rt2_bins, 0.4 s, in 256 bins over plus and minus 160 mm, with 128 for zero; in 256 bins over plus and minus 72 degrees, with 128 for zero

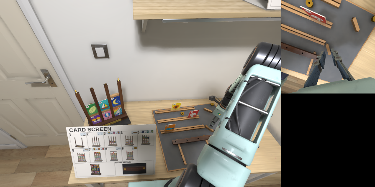R 434 -348 76, -1 1 -100, 67 -74 -1, 24. Base. Camera 0 130 830, 69 -4 -72, -5 -100 0

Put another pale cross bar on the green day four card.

0 128 128 124 128 128 128 210 128 128 128
